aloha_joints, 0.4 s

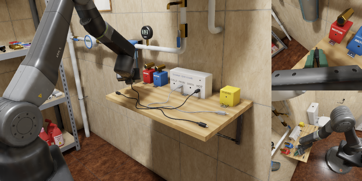R joints -27 48 79 87 23 74, 617 375 49, 47 67 -58, 83 -55 4, 12. Torso joints 345. Base. Camera 102 -662 445, 43 83 -37, 87 -49 -8
[-0.470, 0.841, 1.380, 1.515, 0.394, 1.284, 0.11, 0.345, 0.000, 0.000, 0.000]

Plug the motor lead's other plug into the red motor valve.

[-0.540, 0.849, 1.351, 1.647, 0.113, 1.364, 0.00, 0.345, 0.000, 0.000, 0.000]
